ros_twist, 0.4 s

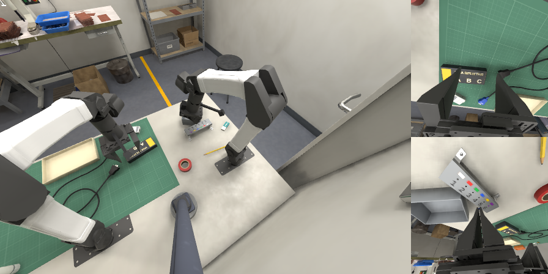R 299 -226 82, 15 26 -95, -88 48 -1, 3. L 268 102 111, -5 3 -100, -7 100 3, 75. Camera -100 -36 632, 46 -28 -84, -52 -86 0

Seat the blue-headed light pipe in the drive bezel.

right_twist: {linear: {x: -0.002, y: -0.001, z: -0.015}, angular: {x: -0.02, y: 0.06, z: 0.00}}
right_gripper: {position: 0.001}
left_twist: {linear: {x: 0.000, y: 0.000, z: 0.000}, angular: {x: 0.00, y: 0.00, z: 0.00}}
left_gripper: {position: 0.075}
